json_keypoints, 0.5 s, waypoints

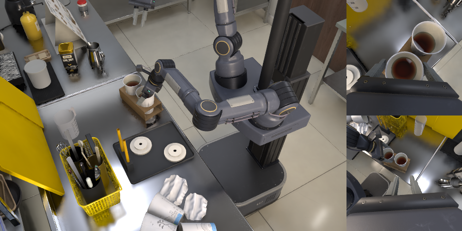R 418 -419 1136, 40 36 -84, 68 -74 0, 30. L 504 -202 905, 38 -35 -86, -67 -74 0, 100. Base. Camera 831 863 2009, -27 -60 -75, -90 43 -2
{"right": {"points": [370.6, -462.8, 1237.0, 401.5, -400.7, 1135.9, 435.3, -437.5, 1136.0]}, "left": {"points": [458.9, -160.5, 1008.2, 463.6, -246.5, 905.2, 544.6, -157.5, 904.8]}, "base": [0.0, 0.0, 0.000]}

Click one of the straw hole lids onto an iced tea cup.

{"right": {"points": [370.4, -462.6, 1237.1, 401.4, -400.6, 1136.0, 435.1, -437.4, 1136.1]}, "left": {"points": [459.8, -121.7, 1101.2, 461.2, -212.4, 1003.5, 533.6, -122.4, 990.2]}, "base": [0.1, -0.1, 0.000]}
